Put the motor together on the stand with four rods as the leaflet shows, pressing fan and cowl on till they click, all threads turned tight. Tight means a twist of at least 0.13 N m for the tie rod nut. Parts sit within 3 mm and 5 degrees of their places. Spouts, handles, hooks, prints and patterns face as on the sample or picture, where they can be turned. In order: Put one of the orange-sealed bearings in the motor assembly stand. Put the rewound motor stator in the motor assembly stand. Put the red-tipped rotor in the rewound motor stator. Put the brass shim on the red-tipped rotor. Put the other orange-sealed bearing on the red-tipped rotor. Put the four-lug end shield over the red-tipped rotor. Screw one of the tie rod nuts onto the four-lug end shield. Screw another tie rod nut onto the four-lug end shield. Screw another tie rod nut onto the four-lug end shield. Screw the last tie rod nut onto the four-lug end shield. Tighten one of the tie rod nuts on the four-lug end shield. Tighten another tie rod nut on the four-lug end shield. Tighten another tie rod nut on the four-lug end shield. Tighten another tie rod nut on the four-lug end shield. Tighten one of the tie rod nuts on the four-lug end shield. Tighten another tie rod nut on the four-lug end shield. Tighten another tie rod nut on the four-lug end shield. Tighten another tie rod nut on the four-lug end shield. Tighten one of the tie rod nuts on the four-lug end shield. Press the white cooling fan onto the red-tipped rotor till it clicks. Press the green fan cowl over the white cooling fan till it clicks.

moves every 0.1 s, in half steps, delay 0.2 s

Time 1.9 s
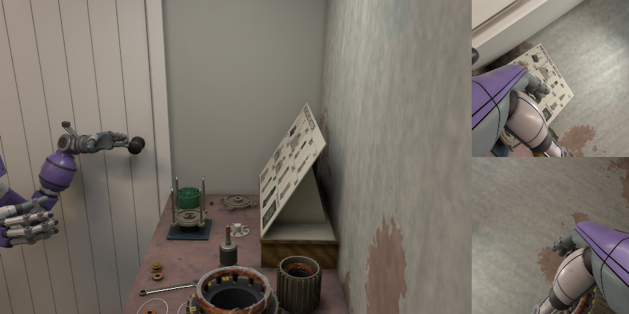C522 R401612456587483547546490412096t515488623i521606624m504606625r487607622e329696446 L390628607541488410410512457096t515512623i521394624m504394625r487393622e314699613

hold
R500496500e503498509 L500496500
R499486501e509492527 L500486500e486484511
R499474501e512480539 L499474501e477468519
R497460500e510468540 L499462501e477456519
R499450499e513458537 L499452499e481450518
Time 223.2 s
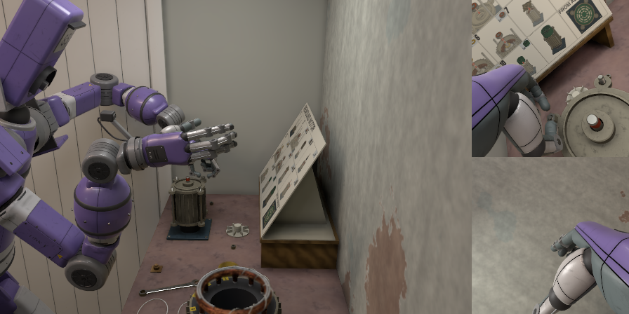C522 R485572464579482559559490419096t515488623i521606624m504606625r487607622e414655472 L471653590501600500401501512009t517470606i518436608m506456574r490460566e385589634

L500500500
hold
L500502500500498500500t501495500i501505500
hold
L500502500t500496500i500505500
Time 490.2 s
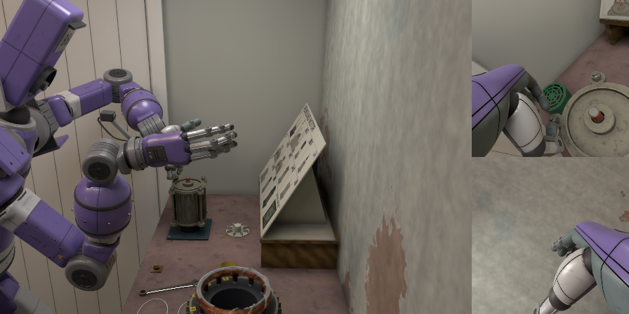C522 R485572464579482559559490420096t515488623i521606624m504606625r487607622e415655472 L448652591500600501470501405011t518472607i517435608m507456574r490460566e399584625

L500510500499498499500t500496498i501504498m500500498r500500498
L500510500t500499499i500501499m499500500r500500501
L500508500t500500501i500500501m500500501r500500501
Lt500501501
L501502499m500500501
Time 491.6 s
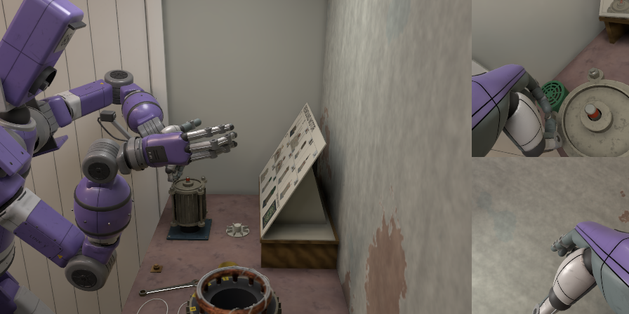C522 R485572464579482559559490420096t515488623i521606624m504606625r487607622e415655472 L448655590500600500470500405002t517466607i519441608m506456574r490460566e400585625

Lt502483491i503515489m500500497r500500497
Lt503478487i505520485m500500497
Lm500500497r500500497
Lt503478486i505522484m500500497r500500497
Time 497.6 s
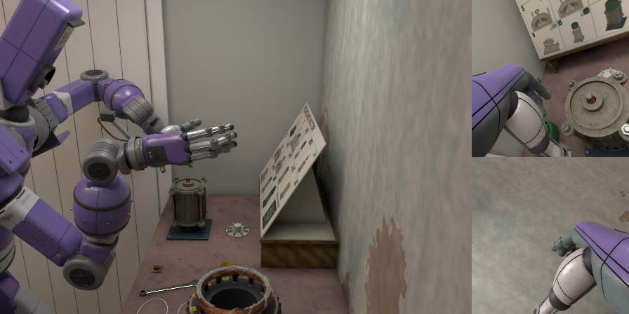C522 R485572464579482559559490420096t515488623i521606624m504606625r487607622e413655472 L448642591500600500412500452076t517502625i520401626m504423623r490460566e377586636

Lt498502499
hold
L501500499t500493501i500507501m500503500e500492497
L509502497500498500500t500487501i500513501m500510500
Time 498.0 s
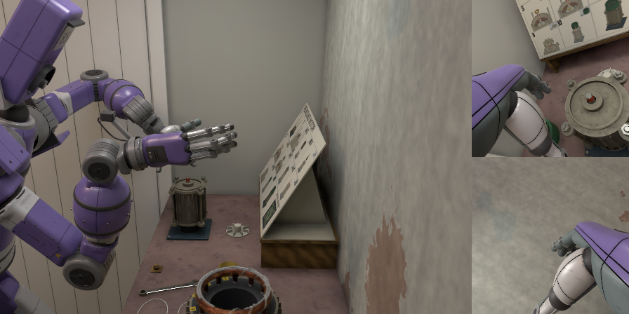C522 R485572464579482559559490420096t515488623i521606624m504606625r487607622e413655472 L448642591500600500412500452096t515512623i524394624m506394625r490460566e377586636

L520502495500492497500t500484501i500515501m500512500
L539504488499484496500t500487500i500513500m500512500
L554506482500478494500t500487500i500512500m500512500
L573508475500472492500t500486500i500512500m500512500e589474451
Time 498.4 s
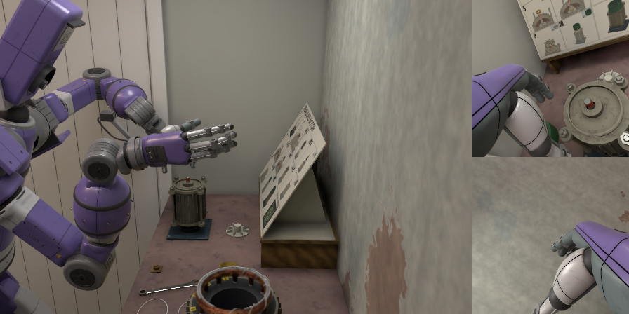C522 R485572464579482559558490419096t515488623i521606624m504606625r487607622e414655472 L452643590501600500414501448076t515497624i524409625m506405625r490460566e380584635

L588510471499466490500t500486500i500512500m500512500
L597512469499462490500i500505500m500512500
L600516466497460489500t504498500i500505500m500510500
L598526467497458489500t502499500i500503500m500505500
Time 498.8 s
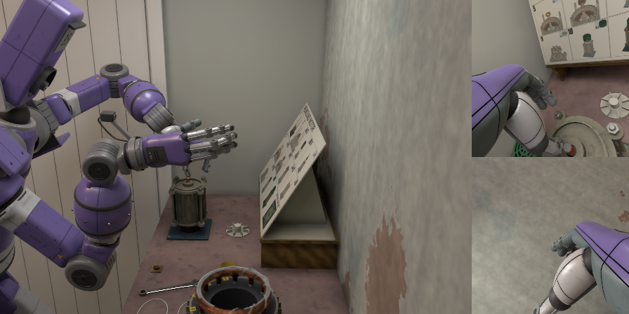C522 R485572464579483559558490419096t515488623i521606624m504606625r487607622e414655472 L468644585507600500428505431044t511481624i524424625m506420625r490460566e397580626

L588538471496458490500t501499500i500502500e580524416
L567560478496462490500t501486498i499507499m500506498r500500498e563536427
L546576484496468493500t500501500i500501500m500501500r500500501e550546436
L523580495497476497500t500491498i500506499m500506499r500500499
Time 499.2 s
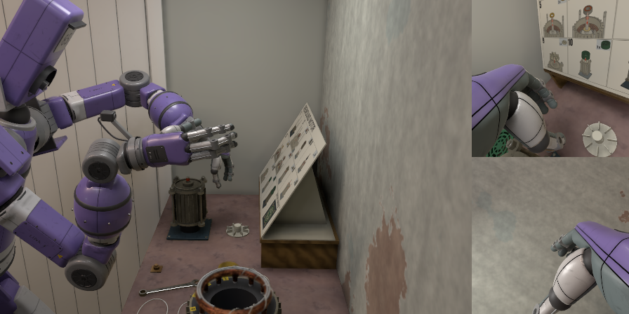C522 R485572464579482559558490419096t515488623i521606624m504606625r487607622e414655472 L489651578513599501453507412037t515479624i524427625m506427625r490460566e417583608

L508568500499482499500t499506501i501498500m500498501r500500501
L499548501499490499500
L497530500499494499500
L499514501
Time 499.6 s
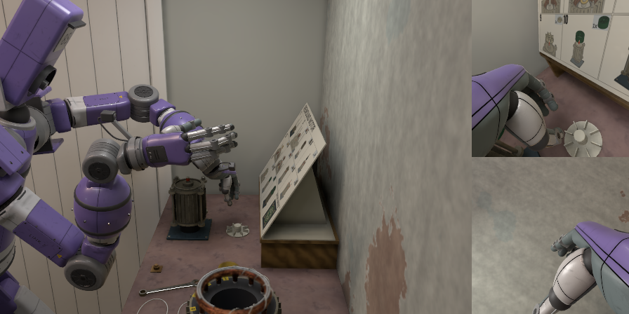C522 R485572464579483559559490419096t515488623i521606624m504606625r487607622e414655472 L493666577515599502469507405029t515474624i524431625m506430625r490460565e424592598

hold
hold
hold
L506510500498500504500
L513524499498500510500
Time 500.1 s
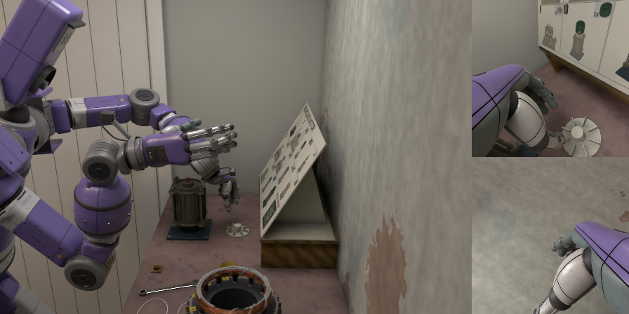C522 R485572464579482559559490420096t515488623i521606624m504606625r487607622e414655472 L493669577516599502470506405035t515478624i524429625m506428625r490460566e425595598

L521544496500500517500
L527558496499500523500
L521560499498500518500
L511552500
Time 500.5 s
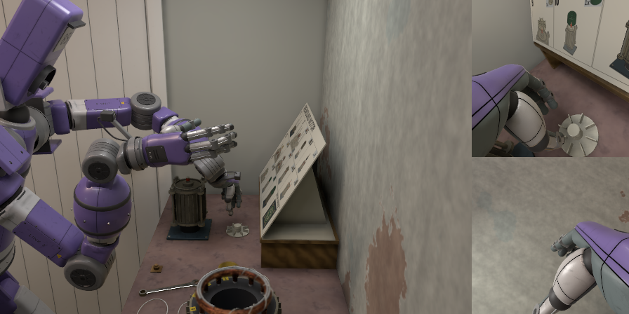C522 R485572464579483559558490419096t515488623i521606624m504606625r487607622e414655472 L495674577509600501470503405035t515478624i524429625m506428625r490460566e427599593

L503540500e505520482
L500528500500500500500
L500514500
hold
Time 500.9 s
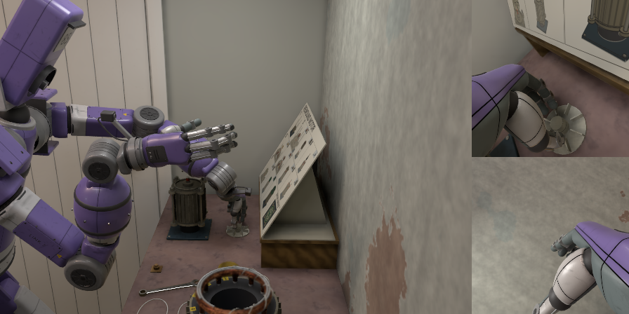C522 R485572464579483559559490419096t515488623i521606624m504606625r487607622e414655472 L498686577500600500470500405035t515478624i524429625m506428625r490460566e429607585

Lt501500500
hold
Lt501497500i500501500m500503500
Lt501495500i500504500m500505500
hold
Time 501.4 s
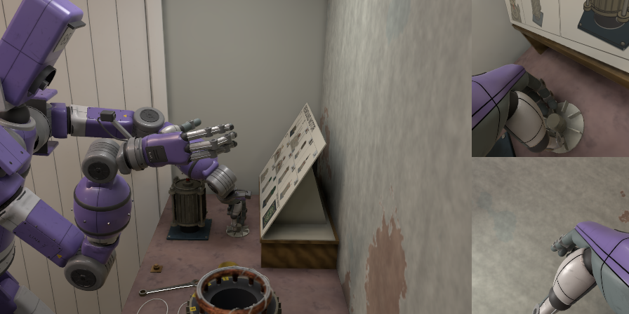C522 R485572464579482559559490420096t515488623i521606624m504606625r487607622e414655472 L498687577500600500470500405035t515479624i524429625m506428625r490460566e429607585

Lt500495500i500503500m500505500
Lt500495500i500503500m500505500
Li500503501m500505500
Lt500494500i500504501m501500500
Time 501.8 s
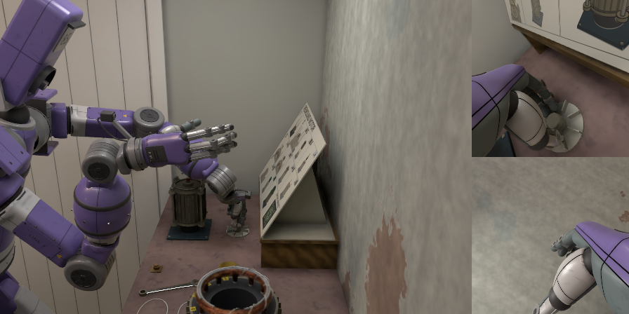C522 R485572464579482559559490420096t515488623i521606624m504606625r487607622e414655472 L498687576500600500470500405027t515475624i524433625m506433625r490460566e429607585

Lt500494500i500505500m500499499
Lt500494500i500507500
Lt500493500i500506500
Lt500492499i499501499
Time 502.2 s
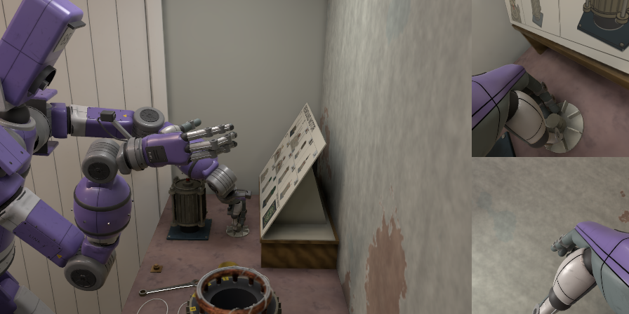C522 R485572464579482559559490419096t515488623i521606624m504606625r487607622e414655472 L498687576500600500470500405022t515473625i524437626m506435626r490460566e429607585

Lt501491497i499505498m500502499
Lt502481493i498510496m500507497r500500498
Lt504473489i497516494m500512495r500500497
Lt504472489i496518494m500511496
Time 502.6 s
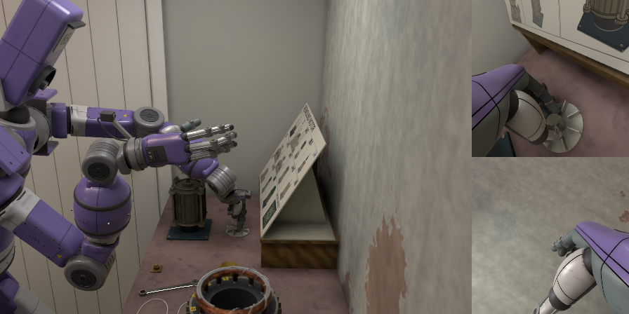C522 R485572464579482559559490419096t515488623i521606624m504606625r487607622e414655472 L498687576500600499470499405018t514470625i524438626m506435625r490460566e429607585

Lr500500497
Lr500500497
Li497517493
Lr500500497
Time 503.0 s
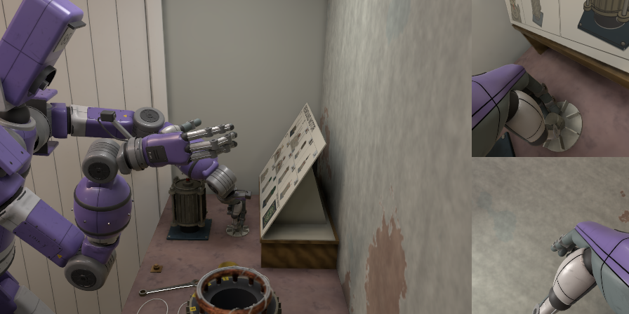C522 R485572464579482559559490420096t515488623i521606624m504606625r487607622e414655472 L498687577500600500470500405014t513467624i524439626m506437624r490460562e429607585

L500500500
L500494500
L500484500t506473489i497516494r500499498
L500470500500502500500
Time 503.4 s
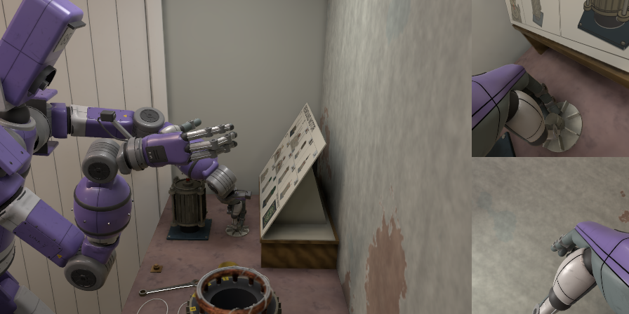C522 R485572464579482559559490420096t515488623i521606624m504606625r487607622e414655472 L498687577500600500470500405013t513467624i524440626m506438624r490460559e429607585

L500456500500504500500
L500434500500506500500t506473489r500499499
L503416500500508500500
L500400500500508500500e492436524
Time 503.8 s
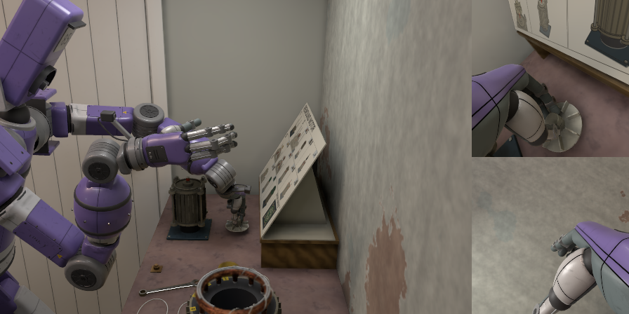C522 R485572464579482559559490420096t515488623i521606624m504606625r487607622e414655472 L498681577500600500469500405013t513467624i524439626m506438624r490459557e429604587

L497392500501510501500r500499499e489434524
L486390500501514501500e481432532
L472396502499516501500e472436543
L452402504499518501500
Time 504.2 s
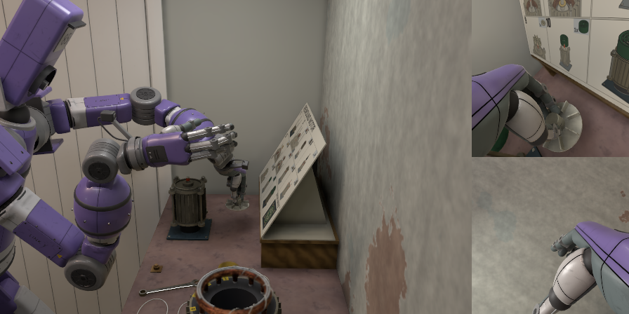C522 R485572464579482559559490420096t515488623i521606624m504606625r487607622e414655472 L498661577500600501463501407013t514467624i524439626m506438624r490458556e427591593

L432420504500522500500
L415436503500524500500
L402450505500524503500e434470570
L398464506500524503500e433476563
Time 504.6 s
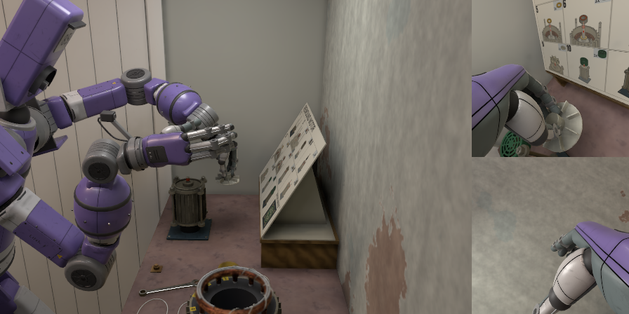C522 R485572464579482559559490420096t515488623i521606624m504606625r487607622e414655471 L488640577501600500450501413013t514467624i524439626m506438624r490457555e419579604

L401476506499524501500e432486559
L415500503500520503500t507474489i497517493m499511495
L442514503500514503500
L470526501500508503500
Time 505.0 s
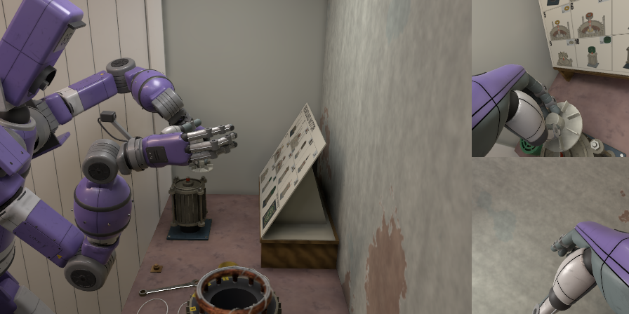C522 R485572464579483559559490420096t515488623i521606624m504606625r487607622e414655471 L467632578501600500435501424013t514467624i524439626m506438624r490457555e404574619

L492524500
L500516500
hold
hold
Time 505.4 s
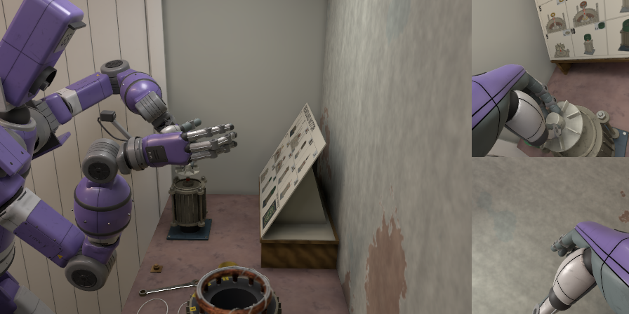C522 R485572464579483559559490420096t515488623i521606624m504606625r487607622e415655471 L459636578500600501430500429013t515467624i525439626m506438624r490457555e400576623

hold
L500504500501496499500
L500510500503492497500
L500514497503490497500
L499516499501492499500
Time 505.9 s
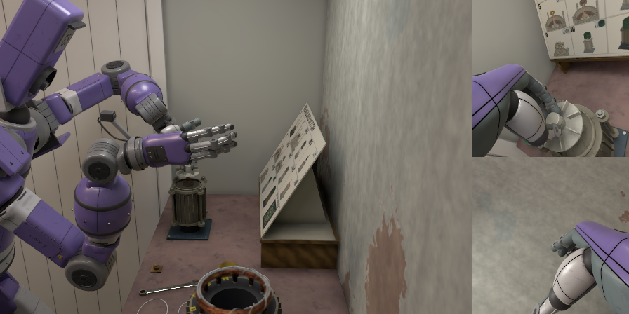C522 R485572464579482559559490420096t515488623i521606624m504606625r487607622e415655472 L459637579500600501431501428013t515467624i525439626m506438624r490457555e400577623

L500516500500494500500
L500514500
L500514500
L500514500
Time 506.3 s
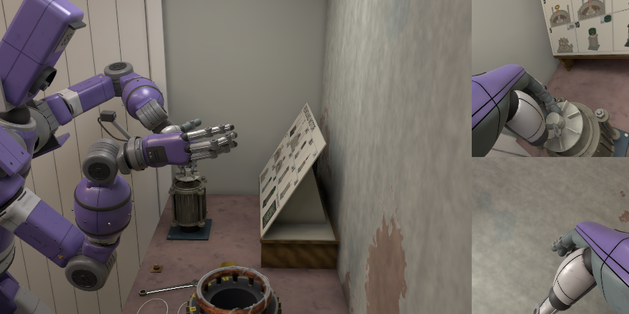C522 R485572464579483559559490420096t515488623i521606624m504606625r487607622e415655472 L459640578501600502435502424013t515467624i525439626m506438624r490457555e403578621

hold
hold
hold
L500506500t506470487i496519492m500512494
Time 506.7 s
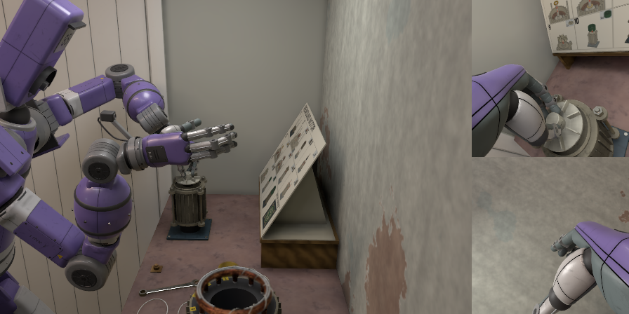C522 R485572464579483559559490420096t515488623i521606624m504606625r487607622e415655472 L459642578501600502435502424013t515467624i525439626m506438624r490457555e403579621

L500512500i495520492
L500516500t506469487
L500520500m499513494e503502497
L499526501500500500500
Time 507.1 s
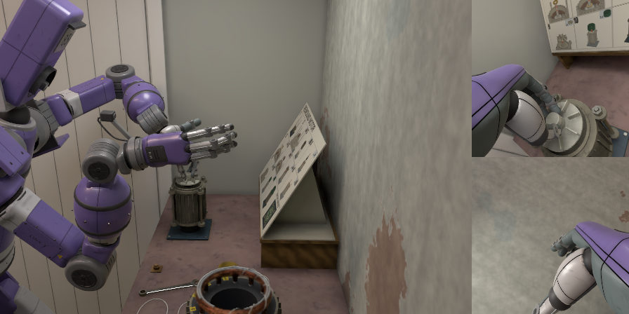C522 R485572464579482559559490420096t515488623i521606624m504606625r487607622e415655472 L459643578501600502435502424013t514467624i524439626m506438624r490457555e403580621

L499530501t506468485i498519492m500512495
hold
L497528503
hold
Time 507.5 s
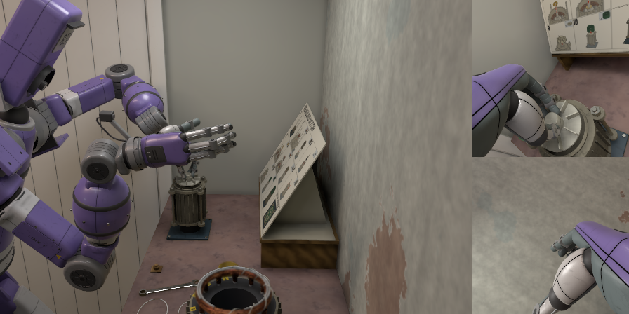C522 R485572464579482559559490419096t515488623i521606624m504606625r487607622e414655472 L459644578503600502435504424012t514466624i524439626m506438623r490457555e404580621

hold
L500518503
L500510503
L500500500
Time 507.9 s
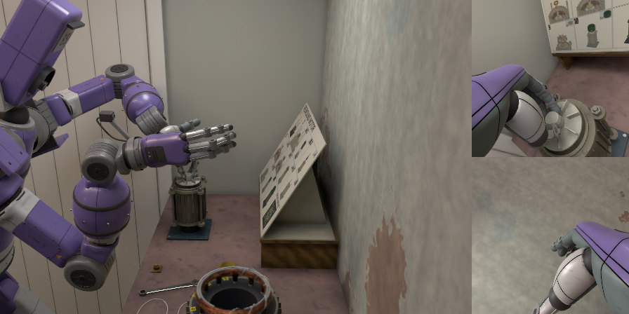C522 R485572464579482559559490420096t515488623i521606624m504606625r487607622e414655472 L459644578503600502436503424012t514466623i525439626m506437623r490457555e404580621

L500492500
Lt505469486i495518493
L500494500t505472488i495516494m499511495
Lt506469486i495518493m499513494
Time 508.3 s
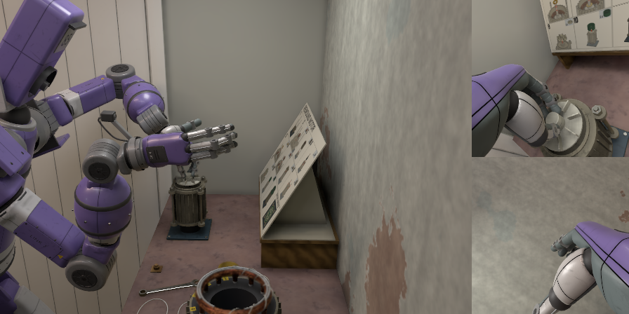C522 R485572464579483559559490420096t515488623i521606624m504606625r487607622e415655471 L459643578501600502435502424013t513466623i526440625m506437624r490457555e404579621

hold
hold
L500494500t503483495i498509497m500507498
L500492500t499500500i499500500m500501500
Lt500501500i500499500m500499500
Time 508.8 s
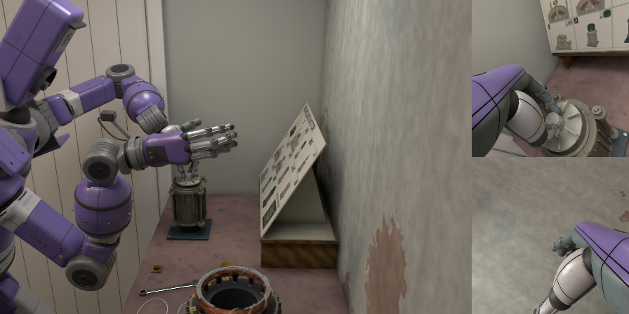C522 R485572464579482559559490420096t515488623i521606624m504606625r487607622e415655471 L459643578502600502435503424013t513466623i525439626m506437624r490457555e403579621

L500492500t500501499i500498499m500498499
L497492500t500501499i500498499m500498499
L499488501t500502500i500497500m500497500
L500478500t501509501i500491501m500491501r500501504
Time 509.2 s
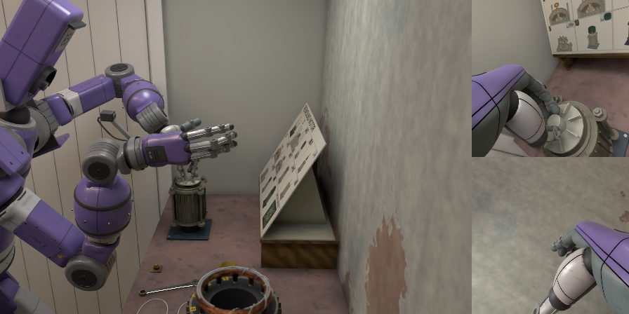C522 R485572464579482559559490419096t515488623i521606624m504606625r487607622e415655472 L459642578502600502435503424017t513468624i525438625m506435624r490457555e403579621

L500470500t502508501i499492500m500493501r500501505
L500472500m500496501r500501506
L500484500m500501500r500501505
L500492500t501501500m500501500r500501505
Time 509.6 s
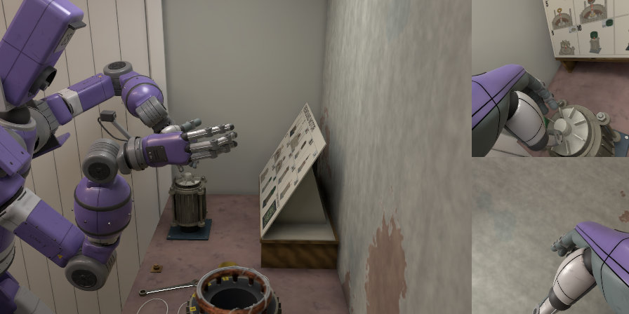C522 R485572464579482559559490420096t515488623i521606624m504606625r487607622e415655472 L459637578502600502435503424032t514476624i524429626m506428625r490458560e402577622

Lr500501504
hold
hold
Lt500502500i500497500
Lt500516502i500482500m500490501r500500506
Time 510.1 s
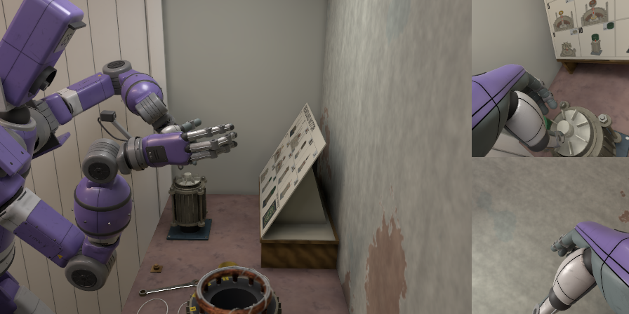C522 R485572464579482559559490420096t515488623i521606624m504606625r487607622e415655472 L459635578502600502435503424034t515477624i524428625m506429625r490460566e402576622

Lt497535498i499463494m500474499r498491529
Lt498547488i498456487m499457491r496453548
Lt499541482i497463484m498455484r494419534
Lt500526485i498477487m498470487r497422508
Lt502512491m499484491r502459493
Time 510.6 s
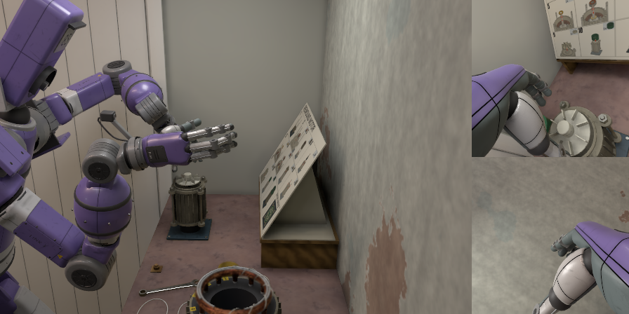C522 R485572464579482559559490420096t515488623i521606624m504606625r487607622e415655472 L459635578502600502435503424096t513510623i523393620m506403624r488450598e402576622

Lm500493496r503483492
Lt502502497r502493496
L500494500t501493506i500506506m500506506r501503504e499492499
L500482500500498500500t500488510i500512510m500512510r500512509e499486496
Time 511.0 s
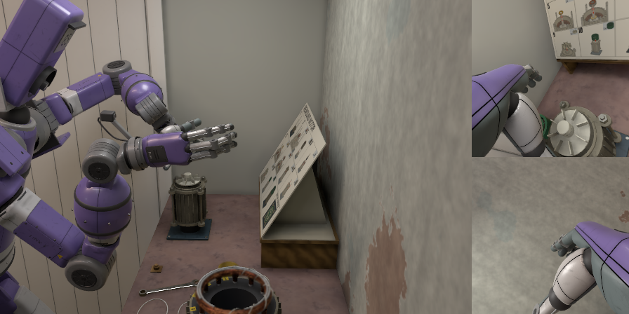C522 R485572464579482559559490420096t515488623i521606624m504606625r487607622e415655472 L459635578502600502435503424096t514536608i521371608m504371609r487375608e402576622

L500462500500492500500t500488509i500514510m500513510r500512510e499478493
L500440500500488500500t500491506i500509506m500512508r500511507e499472490
L501416504500480500500t500495502i500507504m500506503r500505503e496464490
L500402514500470500500t500496501m500504502r500504502e496458484
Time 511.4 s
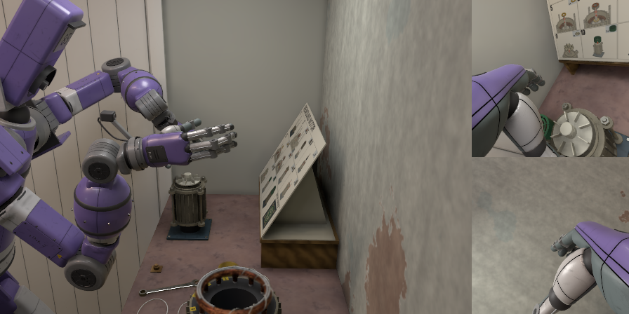C522 R485572464579483559559490420096t515488623i521606624m504606625r487607622e414655472 L459631579502600502437502422096t515526616i521381616m504381618r488381614e401574621

L495432535499456501500t500497501e493468490
L490486565497440500500t500500501i500503501m500502501e489482500
L489540585500436500500t500494502i500509504m500505502e490508512
L491568589500438500500t500502499i500500501m499500500e494532520
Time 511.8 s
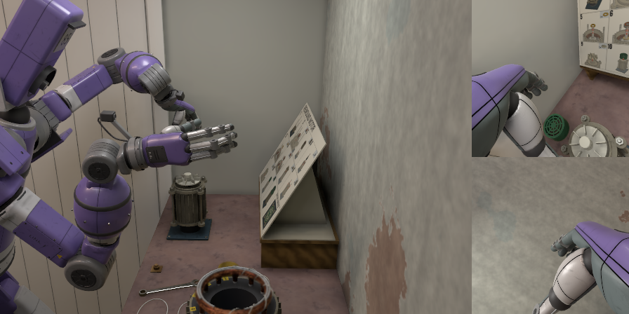C522 R485572464579482559559490419096t515488623i521606624m504606625r487607622e414655472 L458613582501600501456502410096t515519619i521388620m504387622r488387618e400566618

L489584585499444501500t500499500i500498499m500499499e497540520
L488588586500444500500m500497499
L489584582500444500500m500499500
L489588582500444500500
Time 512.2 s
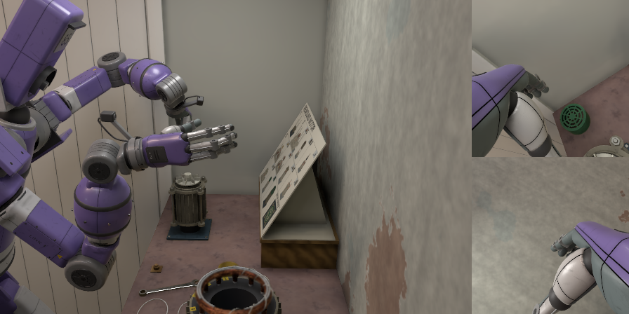C522 R485572464579483559559490420096t515488623i521606624m504606625r487607622e414655472 L456626600500600500501500400096t515519619i521390622m504389622r488388618e399571622

L489588579500448500500
L490592576500448500500
L493588559500456500500e513538499
L495582535500470500500e513534496
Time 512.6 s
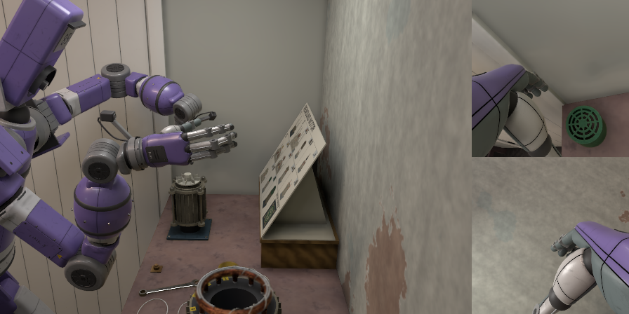C522 R485572464579483559559490420096t515488623i521606624m504606625r487607622e414655472 L453645618500600500541500409096t515518620i521389621m504388622r488388618e398581625

L498566516500482500500e514536495
L498546504500492500500e510526496
L500526500501498499500e507510496
hold
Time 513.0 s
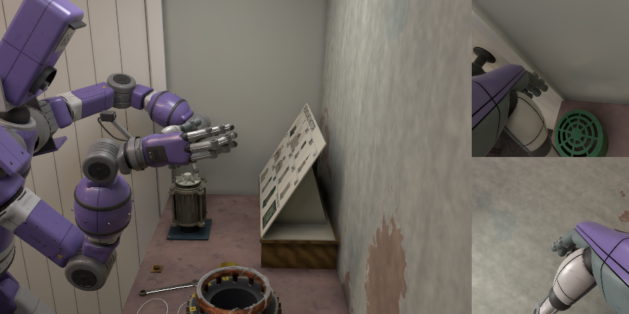C522 R485572464579483559559490419096t515488623i521606624m504606625r487607622e414655472 L452662627499600500563500422096t515518620i521389621m504388622r488388618e401589625

hold
hold
hold
L501510501
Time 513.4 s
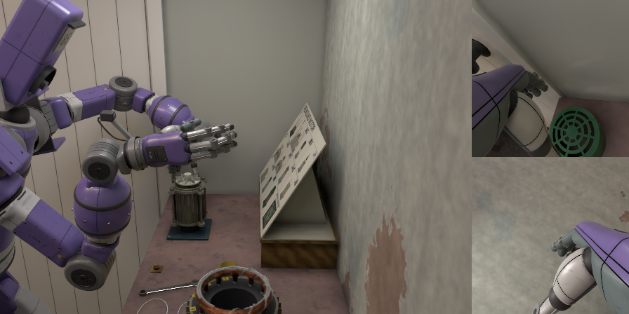C522 R485572464579482559559490420096t515488623i521606624m504606625r487607622e414655472 L452666627500600500564500423096t515518620i521389621m504388622r488388618e402591624

L506522503
L507542504
L508556506
L507554504
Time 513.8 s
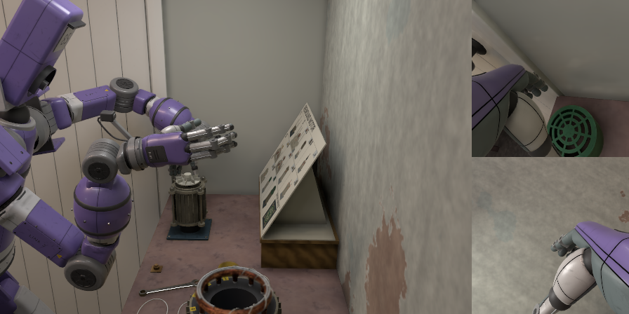C522 R485572464579483559559490420096t515488623i521606624m504606625r487607622e414655472 L453669628500600500563500423096t515518620i521389621m504388622r488388618e402592624

L503548503
L500542500
L500538500
L500532500
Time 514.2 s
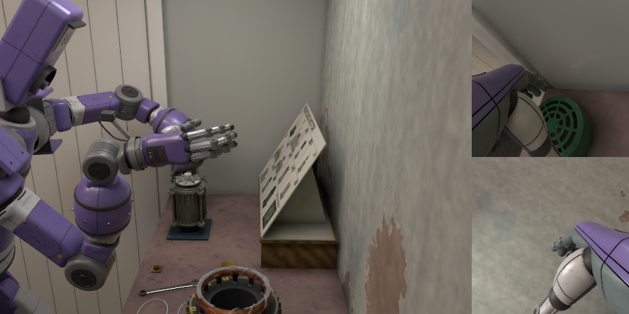C522 R485572464579483559559490420096t515488623i521606624m504606625r487607622e414655472 L454681628500600500563500423096t515518620i521389621m504388622r488388618e405597622

L500526500
hold
L500504500
hold
